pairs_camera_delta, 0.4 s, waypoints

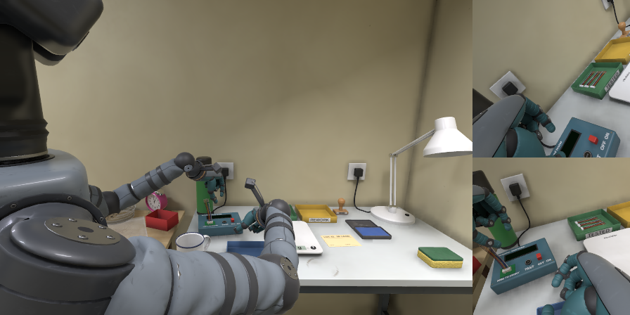R 7 229 767, -69 60 40, 42 -12 90, 14, tips 17 26 107, 17 68 108, 6 43 74, -10 40 66, -21 39 60. L -67 148 878, 18 91 38, -43 42 -80, 17, tips 15 -24 124, 15 -69 125, 6 -43 74, -10 -40 66, -21 -39 59. Camera 471, 0 -98 -20

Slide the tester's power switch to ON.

R: position x=+0 y=+0 z=+0 grip=+1 thumb thumb_x=+0 thumb_y=+0 thumb_z=+0 index index_x=+0 index_y=+0 index_z=+0 middle middle_x=+0 middle_y=+0 middle_z=+0 ring ring_x=+0 ring_y=+0 ring_z=+0 little little_x=+0 little_y=+0 little_z=+0 | L: position x=+22 y=+27 z=+10 rotation rx=+7.8 ry=+16.4 rz=+16.8 grip=+1 thumb thumb_x=+0 thumb_y=+0 thumb_z=+0 index index_x=+0 index_y=+0 index_z=+0 middle middle_x=+0 middle_y=+0 middle_z=+0 ring ring_x=+0 ring_y=+0 ring_z=+0 little little_x=+1 little_y=+0 little_z=-1
